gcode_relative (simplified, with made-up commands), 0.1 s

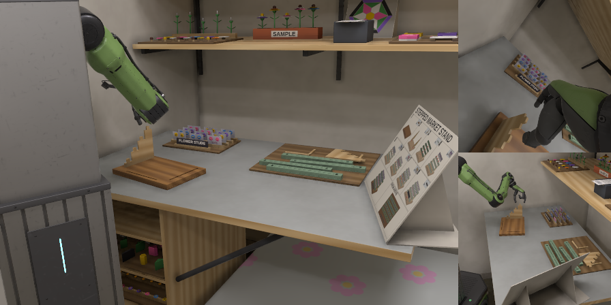R 429 -465 175, -26 -5 -96, 33 -94 -4, 37, tips 15 11 124, 15 82 125, 6 44 74, -10 40 66. Base. Camera -1167 144 559, 82 -50 -30, -53 -85 -3

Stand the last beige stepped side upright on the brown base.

G91 G1 X0.2 Y-0.3 Z5.1 A-0.5 B-0.7 C0.3 S37.6
